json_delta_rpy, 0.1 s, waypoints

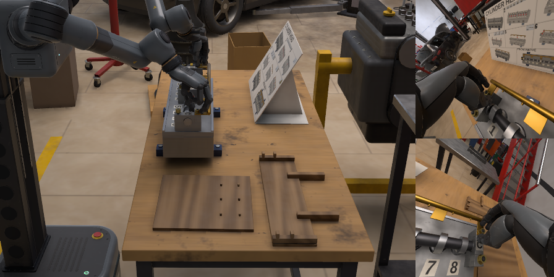R 578 -268 189, 7 -2 -100, 94 -33 7, 20, tips 17 28 124, 25 65 125, 6 65 125, -13 40 66. L 578 143 192, 4 5 -100, -44 -90 -6, 20, tips 17 -29 123, 25 -65 124, 6 -65 124, -13 -40 66. Base. Camera 618 -1825 865, 0 89 -45, 100 1 0

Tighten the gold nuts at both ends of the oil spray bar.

{"right": {"position": {"x": -1.0, "y": -0.5, "z": -1.2}, "rotation": {"roll": 0.0, "pitch": -0.5, "yaw": 24.1}, "thumb": {"thumb_x": -0.6, "thumb_y": -0.2, "thumb_z": -0.2}, "index": {"index_x": -0.3, "index_y": 0.3, "index_z": 0.1}, "middle": {"middle_x": 0.0, "middle_y": 0.5, "middle_z": -0.1}, "ring": {"ring_x": 0.0, "ring_y": 0.0, "ring_z": 0.7}}, "left": {"position": {"x": 0.3, "y": 0.7, "z": -2.3}, "rotation": {"roll": 0.7, "pitch": 0.5, "yaw": 26.0}, "grip": 0.22, "thumb": {"thumb_x": -0.5, "thumb_y": -0.5, "thumb_z": 0.0}, "index": {"index_x": -0.1, "index_y": -0.1, "index_z": 0.0}, "middle": {"middle_x": 0.0, "middle_y": 0.1, "middle_z": 0.0}, "ring": {"ring_x": 0.0, "ring_y": 0.0, "ring_z": 0.2}}}
